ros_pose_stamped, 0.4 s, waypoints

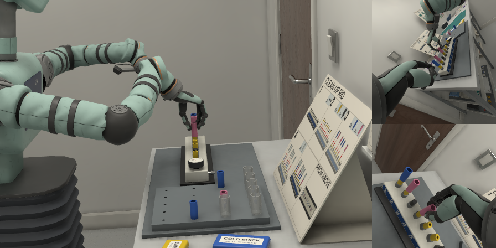R 540 43 117, 7 2 -100, 95 31 7, 12, tips 12 24 105, 20 49 106, 6 49 105. L 429 288 144, 17 -20 -97, -62 74 -26, 0, tips 28 -65 80, 24 -92 102, 5 -34 53. Base. Camera 549 -1659 576, -2 97 -26, 100 0 -7
right_pose: {position: {x: 0.5404, y: 0.0426, z: 0.1171}, orientation: {x: 0.588, y: 0.808, z: 0.028, w: 0.021}}
right_gripper: {position: 0.0119}
right_thumb: {thumb_x: 0.0120, thumb_y: 0.0244, thumb_z: 0.1048}
right_index: {index_x: 0.0205, index_y: 0.0487, index_z: 0.1060}
right_middle: {middle_x: 0.0057, middle_y: 0.0490, middle_z: 0.1053}
left_pose: {position: {x: 0.4285, y: 0.2877, z: 0.1445}, orientation: {x: -0.339, y: 0.932, z: -0.123, w: 0.044}}
left_gripper: {position: 0.0000}
left_thumb: {thumb_x: 0.0277, thumb_y: -0.0655, thumb_z: 0.0796}
left_index: {index_x: 0.0242, index_y: -0.0922, index_z: 0.1021}
left_middle: {middle_x: 0.0045, middle_y: -0.0336, middle_z: 0.0535}
base: {forward: 0.0000, left: 0.0000, turn_left: 0.000}

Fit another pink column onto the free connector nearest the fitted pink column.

right_pose: {position: {x: 0.5406, y: 0.0424, z: 0.1170}, orientation: {x: 0.589, y: 0.808, z: 0.028, w: 0.021}}
right_gripper: {position: 0.0222}
right_thumb: {thumb_x: 0.0119, thumb_y: 0.0187, thumb_z: 0.1049}
right_index: {index_x: 0.0194, index_y: 0.0571, index_z: 0.1060}
right_middle: {middle_x: 0.0057, middle_y: 0.0563, middle_z: 0.1054}
left_pose: {position: {x: 0.4286, y: 0.2876, z: 0.1445}, orientation: {x: -0.339, y: 0.932, z: -0.123, w: 0.044}}
left_thumb: {thumb_x: 0.0278, thumb_y: -0.0664, thumb_z: 0.0793}
left_index: {index_x: 0.0244, index_y: -0.0921, index_z: 0.1020}
left_middle: {middle_x: 0.0045, middle_y: -0.0341, middle_z: 0.0532}
